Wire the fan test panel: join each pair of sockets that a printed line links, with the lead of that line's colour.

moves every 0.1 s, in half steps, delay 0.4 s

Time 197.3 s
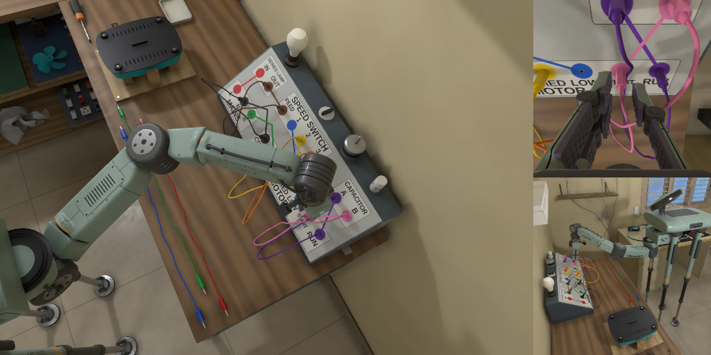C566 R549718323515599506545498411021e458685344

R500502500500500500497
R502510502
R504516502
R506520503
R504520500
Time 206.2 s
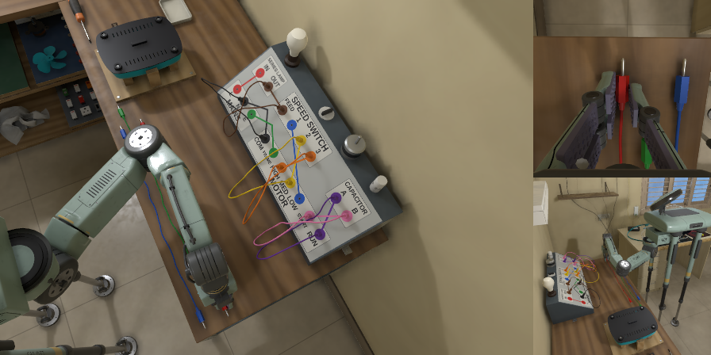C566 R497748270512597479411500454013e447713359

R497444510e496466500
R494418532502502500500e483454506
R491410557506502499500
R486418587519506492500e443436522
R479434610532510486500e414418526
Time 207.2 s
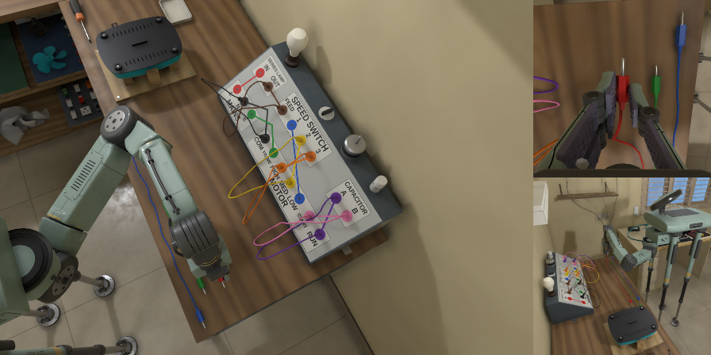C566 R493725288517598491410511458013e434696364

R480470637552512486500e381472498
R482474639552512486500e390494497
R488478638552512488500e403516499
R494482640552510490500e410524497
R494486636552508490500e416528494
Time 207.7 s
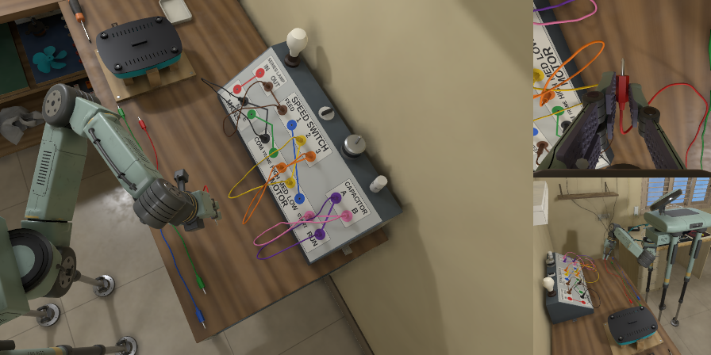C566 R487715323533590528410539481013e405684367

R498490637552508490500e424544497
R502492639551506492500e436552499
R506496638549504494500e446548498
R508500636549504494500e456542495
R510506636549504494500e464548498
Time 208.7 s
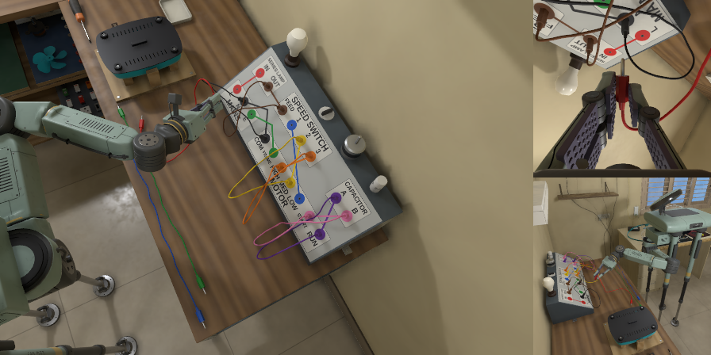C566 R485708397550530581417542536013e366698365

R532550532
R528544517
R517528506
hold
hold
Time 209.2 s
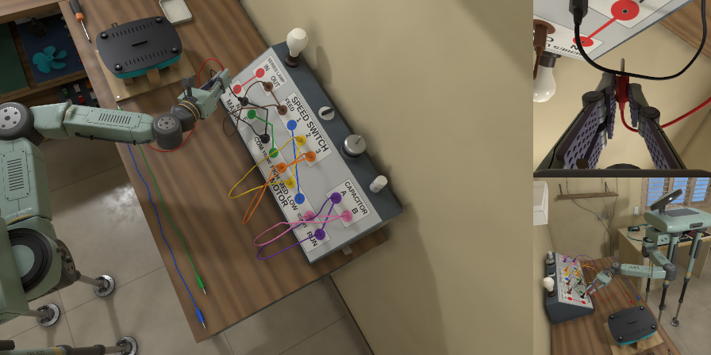C566 R491717421551514585418536544013e369709368

hold
R504510498
R506520499
R506520499
R504516498
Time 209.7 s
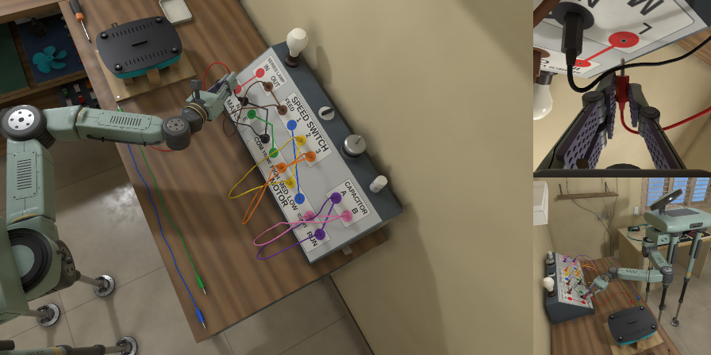C566 R494723424551514585418537544013e372713369

R504512498
R504510500
R504506500
R502504500
hold
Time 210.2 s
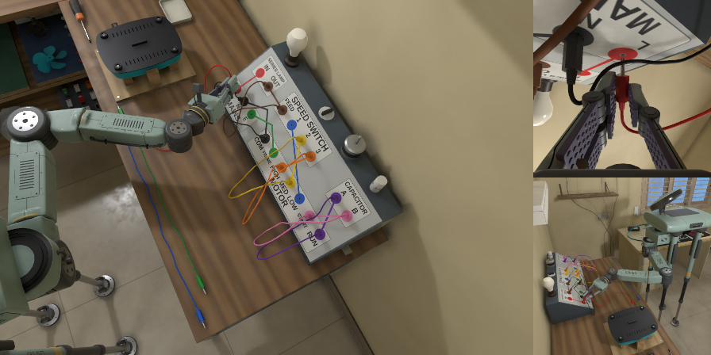C566 R495726423551514585418537544013e373716370

hold
R500506496
R499508492
R499512488500502500500
R499514488
R499516488
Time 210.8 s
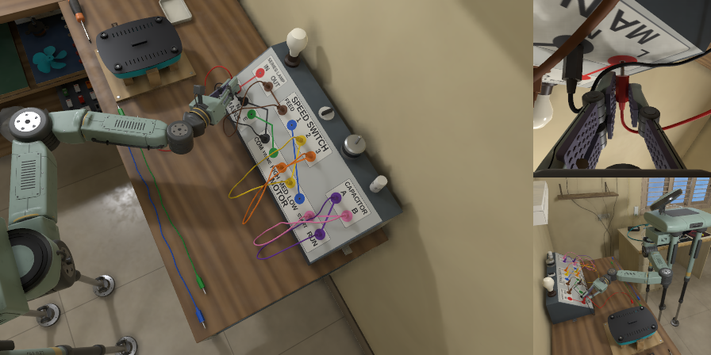C566 R496728423551514585418537544013e374717370

R499516490494502503500
R501512494483506508500
R502506498472512515500
R500502500466516518500
R500500500468514516510
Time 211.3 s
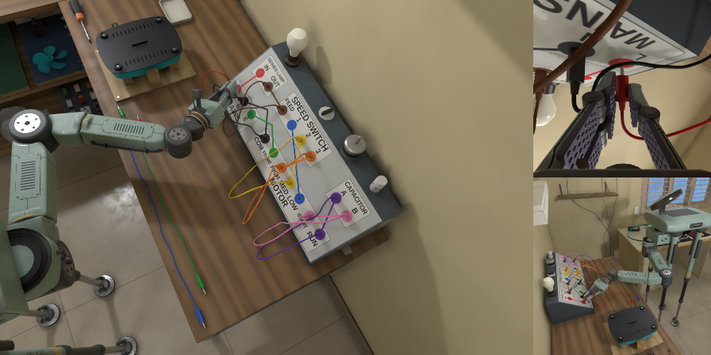C566 R495729421552512585418537544013e373719369

R500500500481508510505
hold
hold
R498496500498502502500
R492488499487506507500
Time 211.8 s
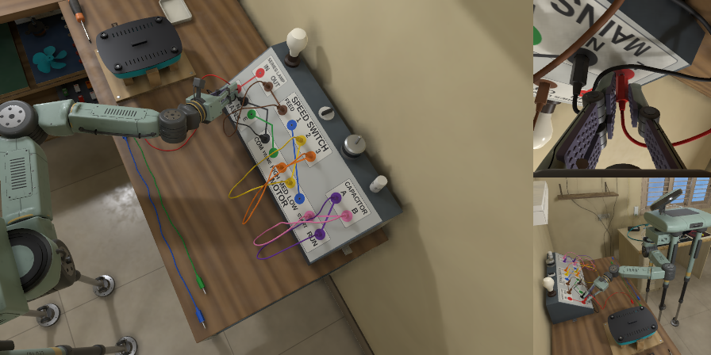C566 R495730421556537574418537544013e370706368

R488480499479510512500
R490480497483508510500
R496488498
hold
R500500500
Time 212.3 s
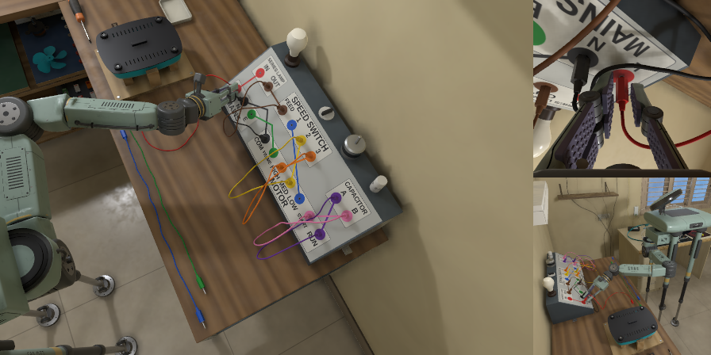C566 R495729420557544569418537544018e370701367

R500500500500500500482
hold
hold
hold
hold
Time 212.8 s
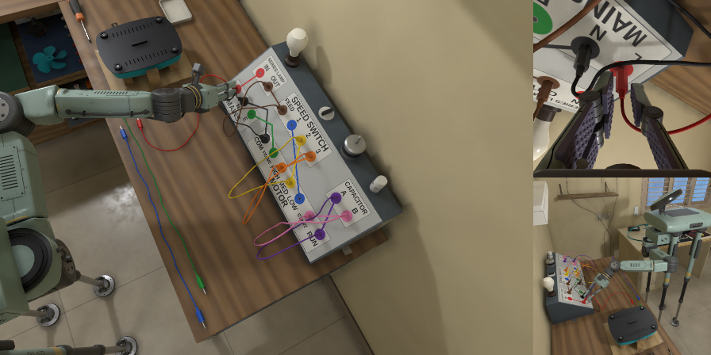C566 R493727420557551564418537544018e369694366

hold
hold
R502506500
R506510501
R508514503
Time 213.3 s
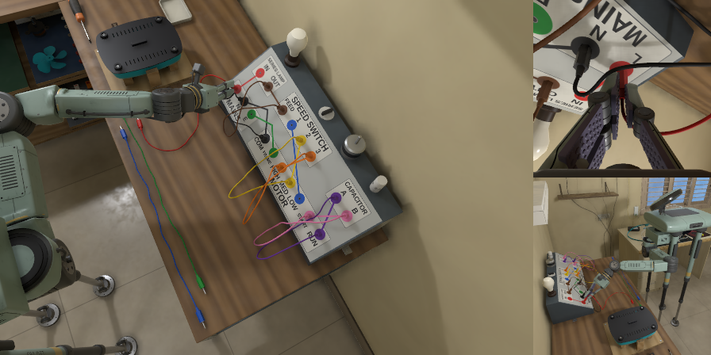C566 R493727420557551564418537544005e369694366

R511520505
R511520505
R510520503
R511522505
R511524505
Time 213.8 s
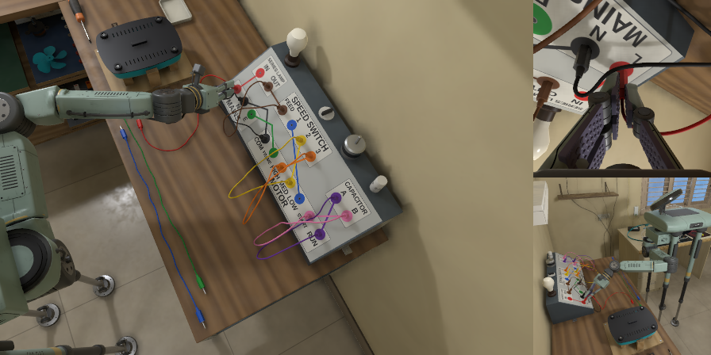C566 R493727420557551564418537544004e369695366

hold
hold
R508516503
R504510500
R500504500
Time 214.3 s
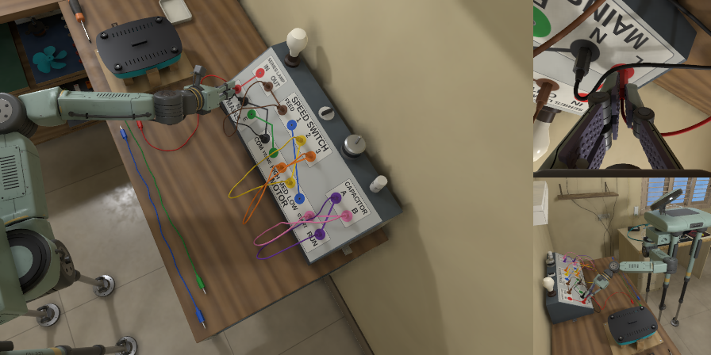C566 R494728420558550565418537544004e370696367

R498502498
R498500498e498488496
hold
hold
hold
R498500498500500500512
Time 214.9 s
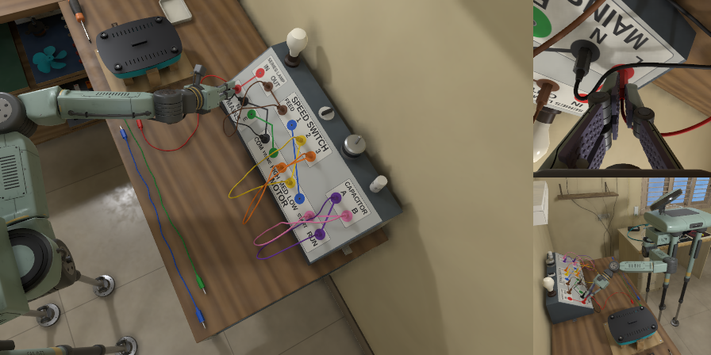C566 R494728420558551564418537544004e369695366

hold
hold
hold
R498498498
R486484484
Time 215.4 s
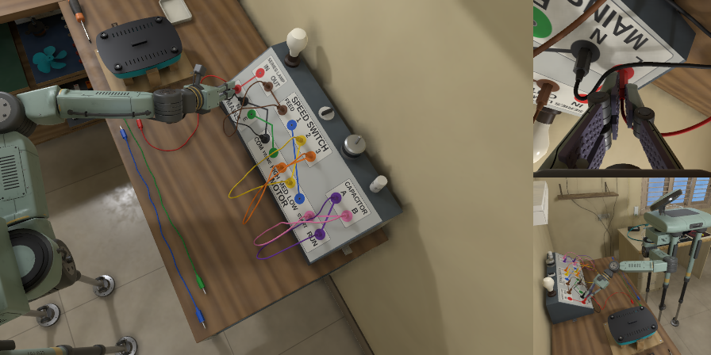C566 R494728420558551564418537544007e369694366

R469464468
R451440454
R446428449496498498503
R448438460483488490503
R459462475466476482500e474484481
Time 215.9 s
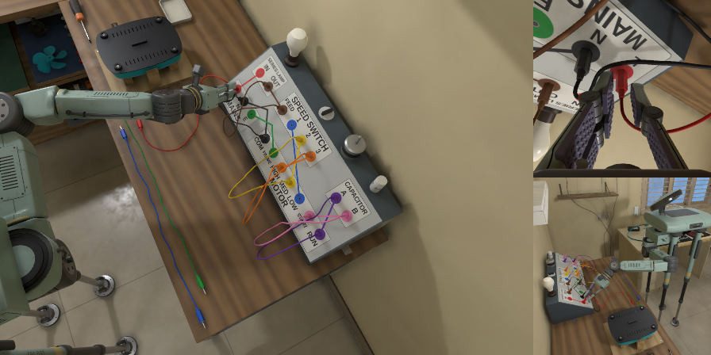C566 R493727419558551564418537544017e368693365

R467482486458466477500e487496492
R469490490457462475500e493498495
R471496491459460475500
R469496490459458475500
R467498490459458475500
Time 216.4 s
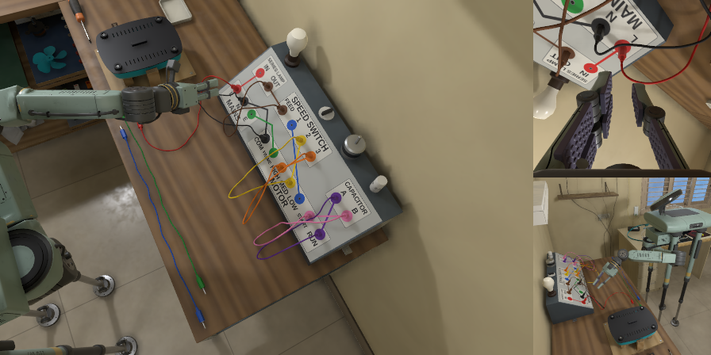C566 R480712408556555562418547532021e356686357

R465498492461456475500e491500495
R463500492463454475500e489498493
R463500490462454477500e489494491
R461502489464454478500
R461500489466452480500
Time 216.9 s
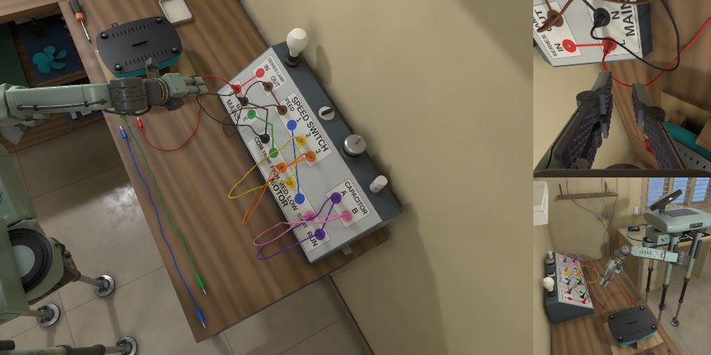C566 R471710405548566558430568480021e354687356

R461502487466450480500
R463502490468450480500e491488489
R463502492470450482500e489484487
R461504491470448482500e491488489
R463506492472446483500e491490489
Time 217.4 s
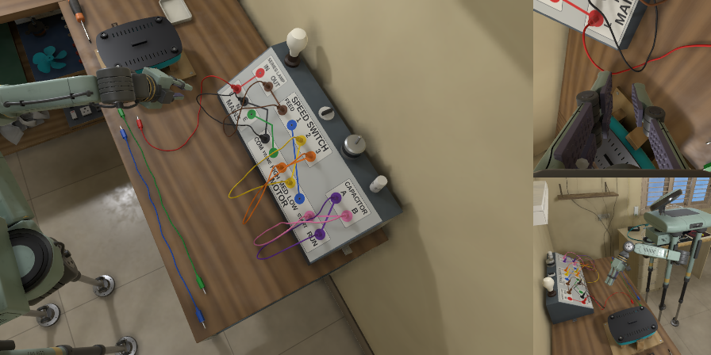C566 R461710403539575553464565433021e351686354

R463506492472444483500e493488489
R465506492474444485500e495484489
R466506494475444487500e500502502
R468508496477442487500e503518510
R472510497479442488500
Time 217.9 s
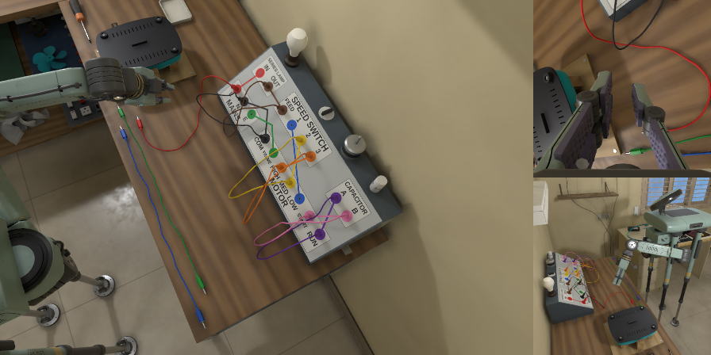C566 R451711400529584547513545412021e348683351

R472510497479440488500
R474510497481440490500
R476512499483440490500e505480495
R478514501485440490500e505478493
R478514501487438492500e507480495
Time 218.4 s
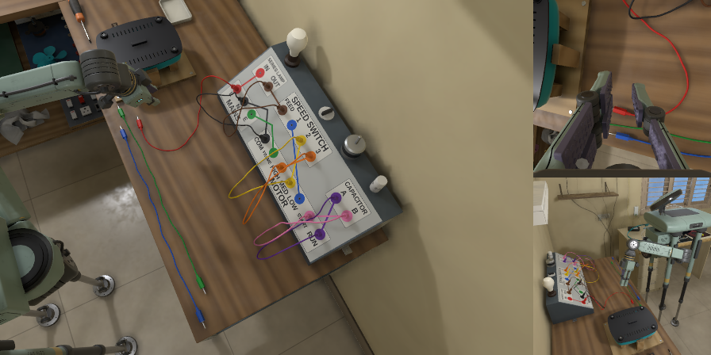C566 R442713399518590540562521424021e348684351

R480516502487438492500e510490501
R482516502489440495500e512512516
R482518502491438495500e512516518
R483522504493440495500e509504509
R481524504494446497500
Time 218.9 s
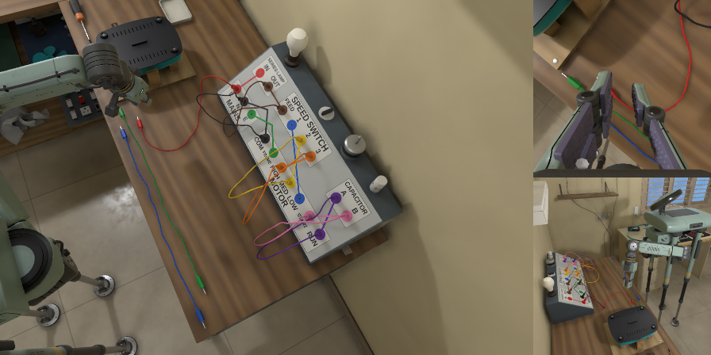C566 R436716398507594533592506462021e349680350

R480538502496460500500
R482552500498474500500
R488560501
R494554501e488520501
R498532500
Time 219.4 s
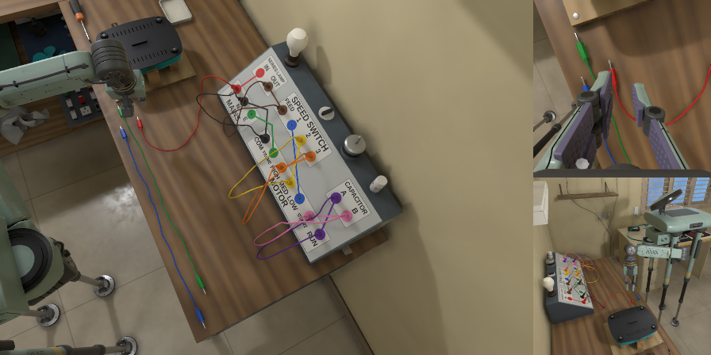C566 R431721399495597524598500521021e351681352

hold
hold
R500500500
R500504500500498500500
R500518500500494500500
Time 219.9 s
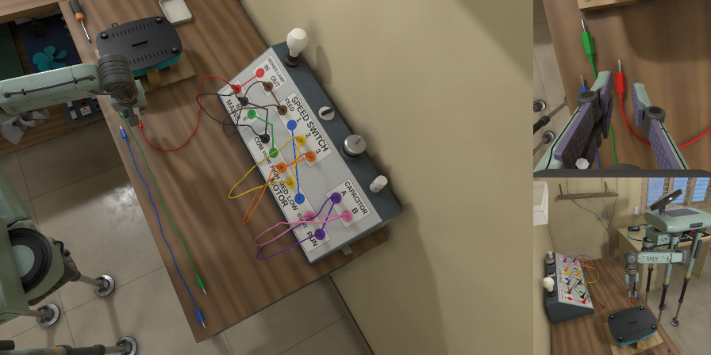C566 R428734399492597523595500532021e349686353

R498532498500492500500
R498542498
R498540498
R500536498
R500530498
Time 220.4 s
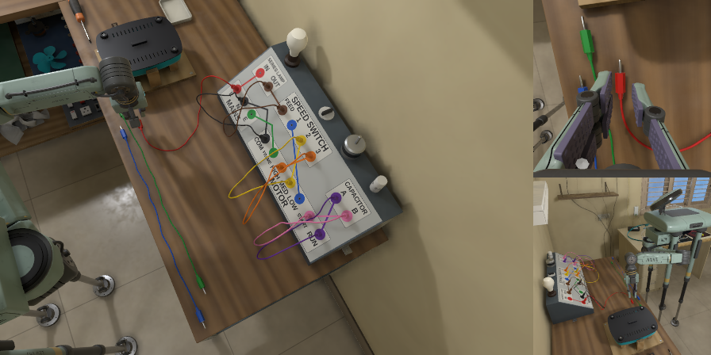C566 R428737399492597523594500535021e349686353

R500522500e498504500
R500518500
hold
R500504500
R500504500500500500488
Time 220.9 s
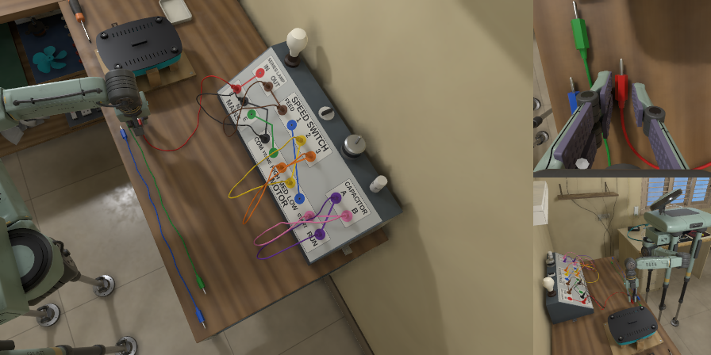C566 R427746399491597522593500536021e348691354

hold
hold
hold
hold
hold
hold
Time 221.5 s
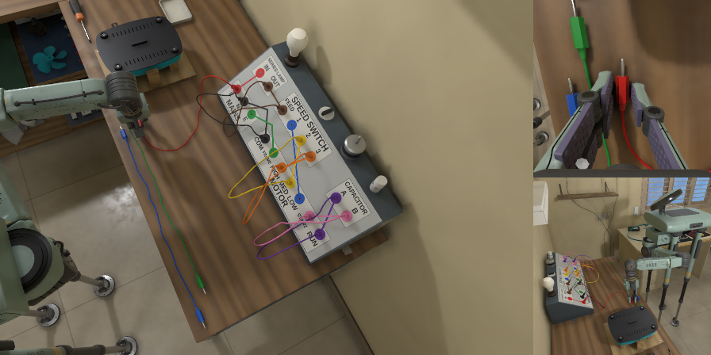C566 R427748399491597522593501536017e348691354

R502502500500500498490
hold
hold
R502502500500500500500
hold
hold
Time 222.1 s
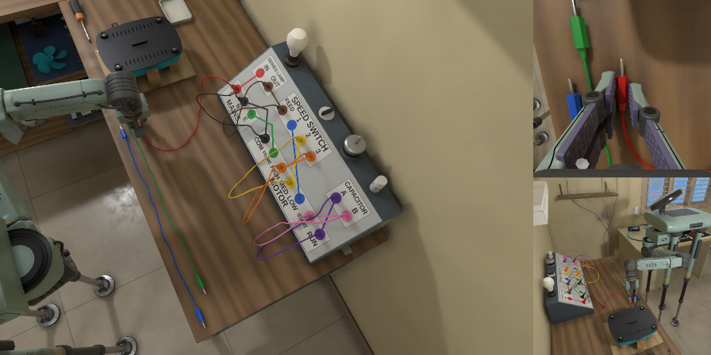C566 R427748399491597522593500536013e348691354

R504474500
R506442501500502500500
R512414499502510502500e519458496
R520402498503520506500e525448495
R525408495507536513500e529452497
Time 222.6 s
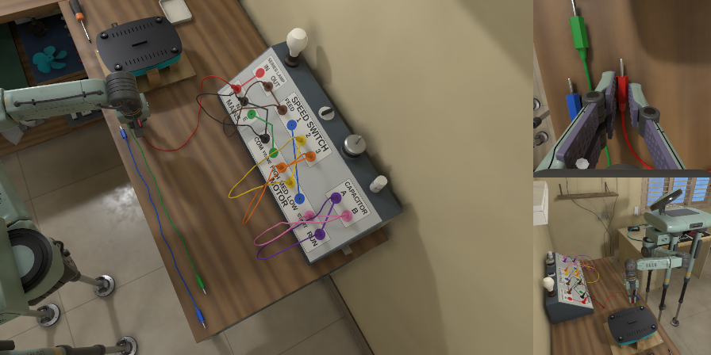C566 R427748399491597522593500536013e348691354

R525424495510550517500e526462499
R528438499510558521500e527478507
R530444502509558525500e533488514
R537450508509558525500e540500523
R545450513511558527500e547500526
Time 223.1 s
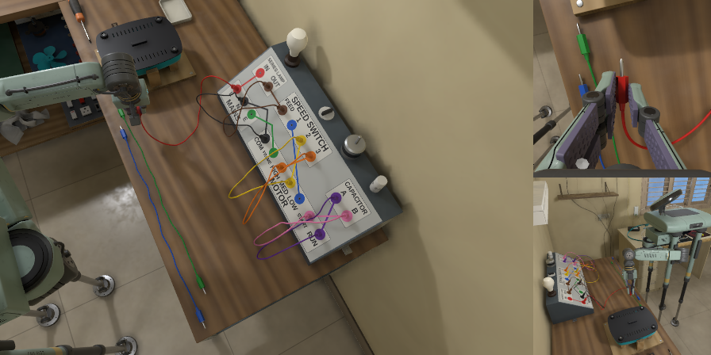C566 R431727398490596526597504522013e352681353

R554454522511558529500e561498527
R563458528508554531500e571498528
R573460533508554533500
R580462538508554533500
R588462541508554535500
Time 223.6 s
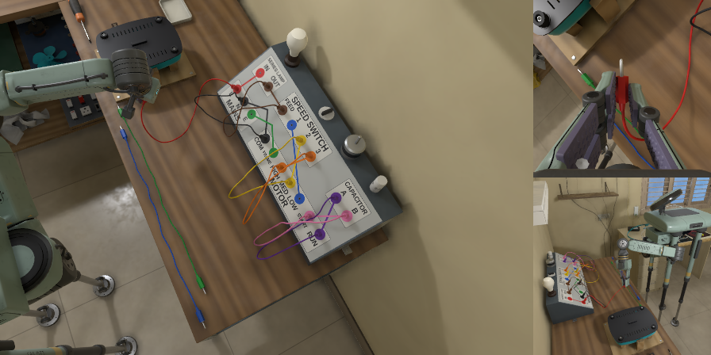C566 R440712399488591541592526470013e362678357

R588466543508552535500
R587468544510550537500
R587468544509550539500
R582472542507550541500
R578474539507550543500
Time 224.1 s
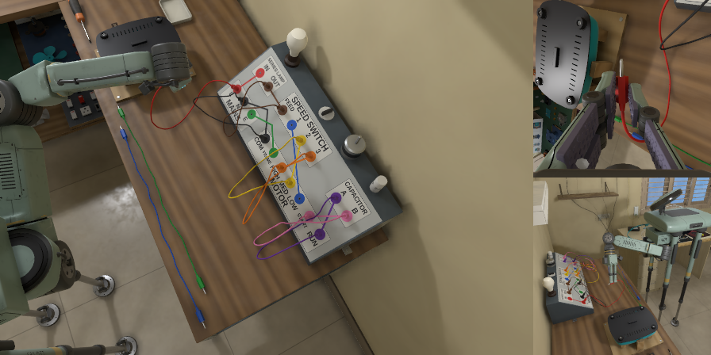C566 R458702407485584552560550437013e384674362

R568480534509546543500
R565486532507546543500e567512494
R561498531507544547500
R555514527507540545500
R554536522506532537500
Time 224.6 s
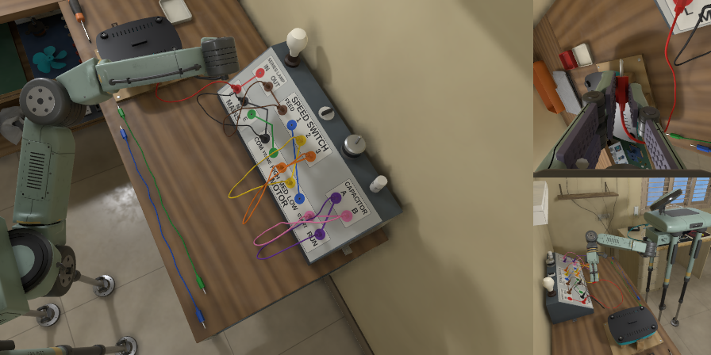C566 R483693419482574565499566425013e408671361

R550560520503522527500
R546574518500512514500
R541570515
R533556512
R527544507e524520499
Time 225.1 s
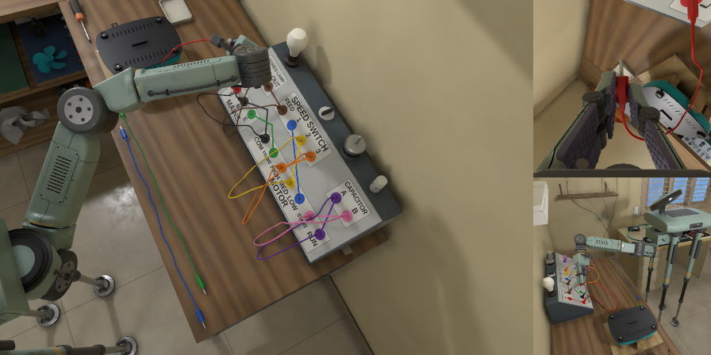C566 R498694426480563575448559438013e425674359

R516522504
R504506500
hold
hold
hold
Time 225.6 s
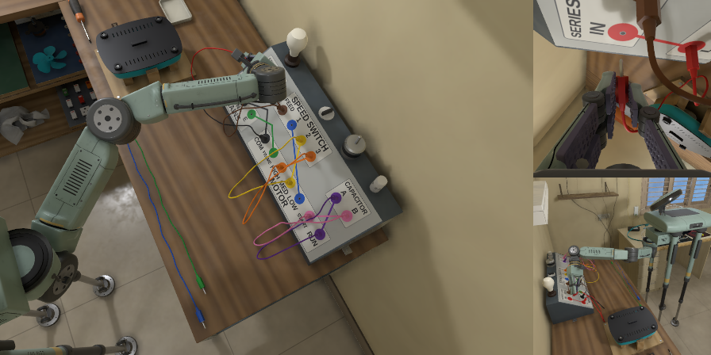C566 R509711430480561576442555440013e434683359

hold
R506508501
R512516499
R514516498502500500500
R512510497
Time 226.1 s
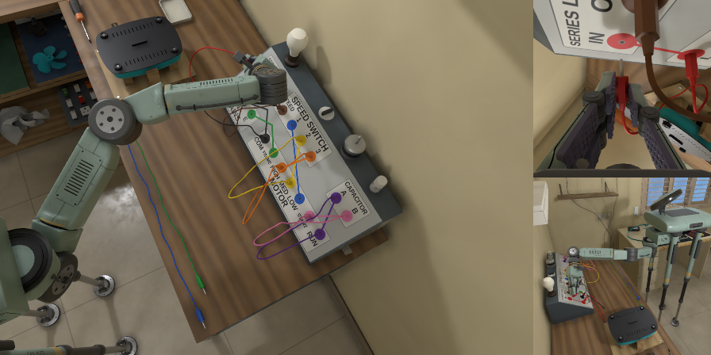C566 R509711430480561576442555441013e435684359

R510508499
R508508501
R504506500
R502504500
R502502500
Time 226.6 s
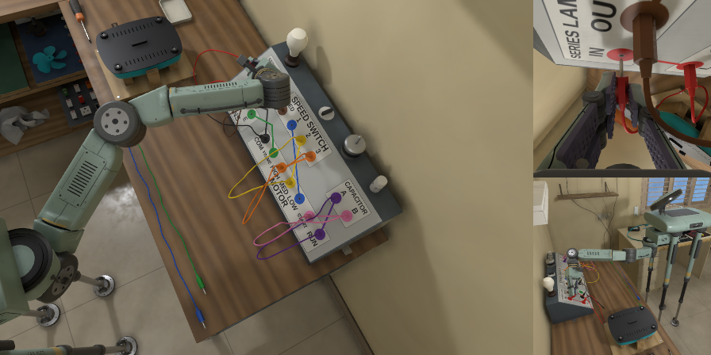C566 R512714430480561577442556441013e437685359

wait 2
R504502496
R509502493
R511502489
R516502488
R516504488
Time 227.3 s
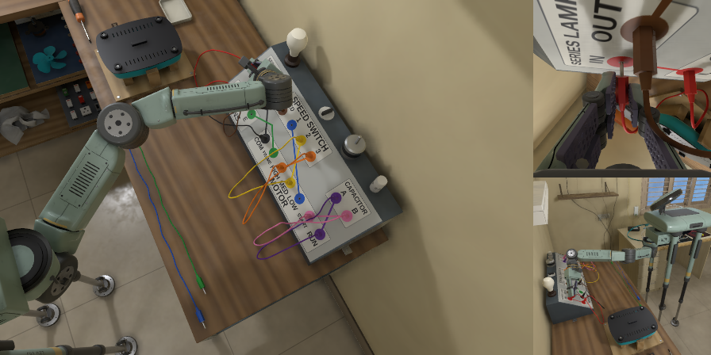C566 R513715430480561577442556441013e438686359

R515506490496504498500
R511506493487512488500
R506506499480520480500
R502504502477522475500
R502502500477522477510
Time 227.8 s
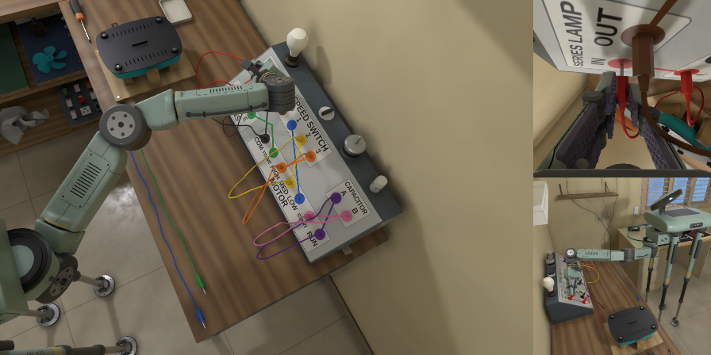C566 R514715428479560577442556441013e440686358

R502502500484514486505e462498512
hold
R500498500
R498496500498502498500
R490488499491510491500
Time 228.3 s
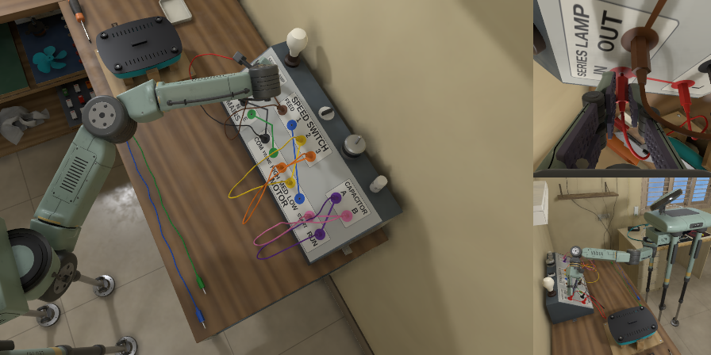C566 R515715427500573569442556441014e429686363

R482482498484516484500
R484482496487512486500
R494492497495506493500
hold
R500500500
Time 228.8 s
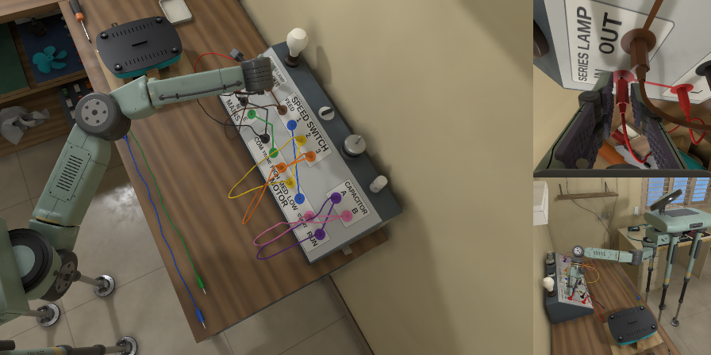C566 R515715427507576564441555441018e425686364

R500498500500500500482
R500500500
hold
hold
hold
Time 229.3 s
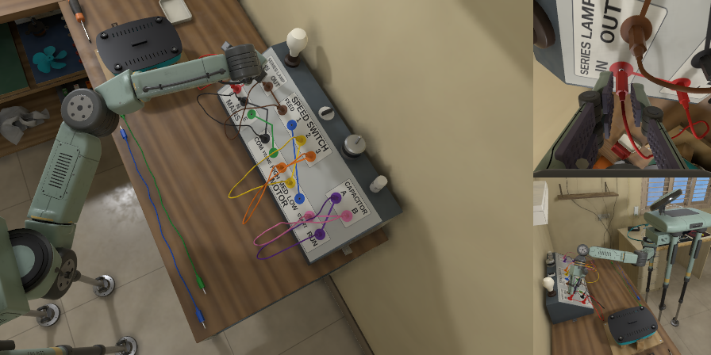C566 R513712427516579559441556441018e419686366

hold
hold
hold
hold
R502504500
